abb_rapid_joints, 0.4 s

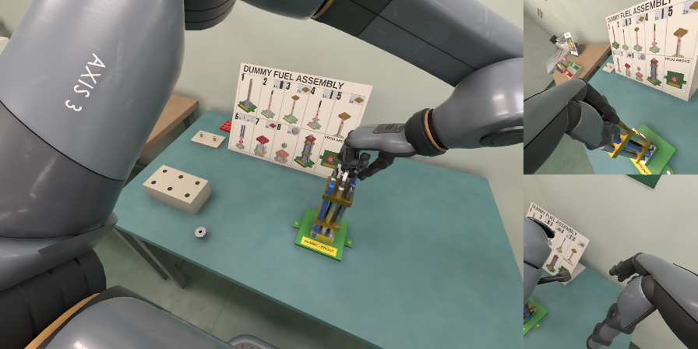R joints 7 126 22 112 132 -60 29, 502 -258 430, -5 26 -97, 99 17 0, 96, tips 17 -13 122, 29 106 123, 6 107 125, -18 107 121. L joints 131 24 -112 82 -67 96 -45, 479 -32 241, 0 4 -100, -36 -93 -4, 1, tips 16 -36 123, 24 -54 124, 6 -53 125, -14 -43 56. Torso joints 568. Base. Head 22 47. Camera 123 29 562, 63 26 -74, 38 -93 0
T_ROB_R: MoveAbsJ [7.3,125.7,21.8,111.6,131.7,-60.4,28.7], vmax, fine, tool0;
T_ROB_R: g_MoveTo 96.0;
T_ROB_R: Set_thumb [16.9,-12.7,121.9];
T_ROB_R: Set_index [29.1,106.0,123.5];
T_ROB_R: Set_middle [5.6,107.0,124.6];
T_ROB_R: Set_ring [-18.0,106.8,121.1];
T_ROB_L: MoveAbsJ [131.5,23.9,-111.7,81.6,-67.1,96.3,-44.9], vmax, fine, tool0;
T_ROB_L: g_MoveTo 1.3;
T_ROB_L: Set_thumb [16.2,-35.7,123.1];
T_ROB_L: Set_index [24.1,-53.7,124.4];
T_ROB_L: Set_middle [5.6,-53.4,124.7];
T_ROB_L: Set_ring [-13.5,-42.7,56.4];
Set_torso [568.5];
Set_base [0.0,0.0,0.0];
Set_head [22.2,47.5];

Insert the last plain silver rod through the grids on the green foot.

T_ROB_R: MoveAbsJ [7.2,125.8,21.9,111.5,131.8,-60.3,28.6], vmax, fine, tool0;
T_ROB_R: Set_thumb [16.8,-12.7,121.9];
T_ROB_L: MoveAbsJ [131.5,24.0,-111.7,81.5,-67.1,96.3,-45.2], vmax, fine, tool0;
T_ROB_L: g_MoveTo 2.3;
T_ROB_L: Set_thumb [16.2,-34.7,123.1];
T_ROB_L: Set_index [24.1,-54.9,124.5];
T_ROB_L: Set_middle [5.6,-54.4,124.8];
T_ROB_L: Set_ring [-13.4,-42.7,56.4];
Set_head [22.1,47.5];
